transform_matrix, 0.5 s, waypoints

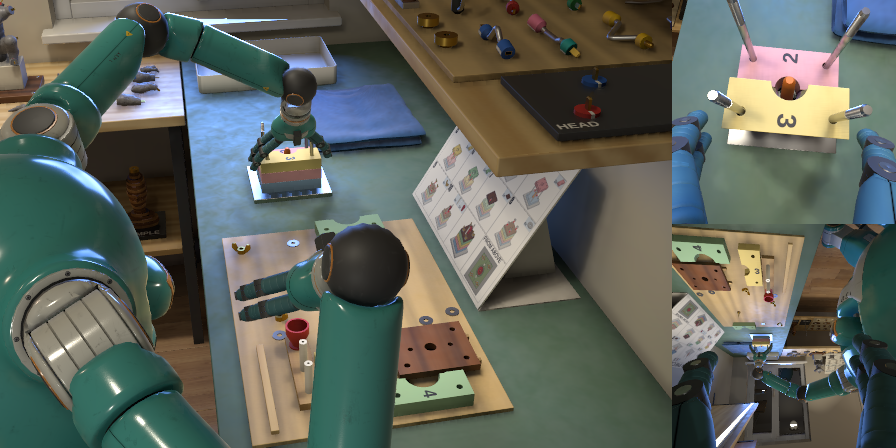R 302 -243 332, 8 76 -64, -100 10 -1, 126, tips 0 -75 146, 12 74 147, -12 74 147. L 568 526 94, 9 48 -87, 98 -18 1, 126, tips 0 80 143, 12 -80 144, -12 -79 144. Base. Camera 27 -945 877, 34 78 -52, 91 -40 0
right matrix: -0.058 -0.995 0.079 0.302 -0.639 0.098 0.763 -0.243 -0.767 -0.006 -0.642 0.332; gripper: 0.126; thumb: 0.000 -0.075 0.146; index: 0.012 0.074 0.147; middle: -0.012 0.074 0.147
left matrix: 0.152 0.984 0.092 0.568 0.858 -0.177 0.482 0.526 0.490 0.005 -0.872 0.094; gripper: 0.126; thumb: 0.000 0.080 0.143; index: 0.012 -0.080 0.144; middle: -0.012 -0.079 0.144
base: 0.000 0.000 0.000

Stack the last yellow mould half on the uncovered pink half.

left matrix: -0.230 0.965 -0.126 0.520 0.845 0.262 0.466 0.348 0.483 0.000 -0.876 0.103; thumb: 0.000 0.081 0.142; middle: -0.012 -0.080 0.143
